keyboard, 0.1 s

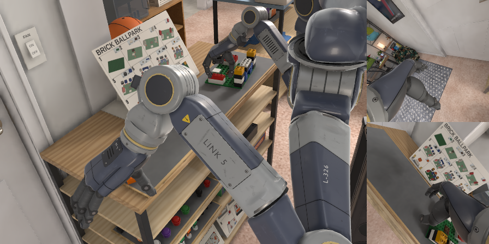R 78 623 1093, 0 100 0, -96 0 26, 57, tips 15 11 124, 24 82 126, 6 83 125, -10 40 65, -21 39 59. L -154 460 394, 0 100 0, 95 0 31, 96, tips 15 12 123, 21 -106 124, 4 -106 125, -13 -107 122, -28 -104 102. Base. Camera 755, -5 60 80, 100 9 0

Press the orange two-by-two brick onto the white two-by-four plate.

R> a15 s19 q2 x1
